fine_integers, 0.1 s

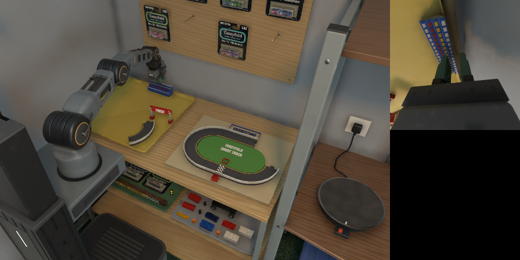R 756 119 82, 36 0 -93, 93 0 36, 21. Base. Camera -428 -750 975, 66 37 -65, 49 -87 0
75557,11923,8164,20214,20215,3678,2100,0,0,0

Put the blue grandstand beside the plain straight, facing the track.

75651,11953,6728,20203,20208,3695,2100,3,0,5
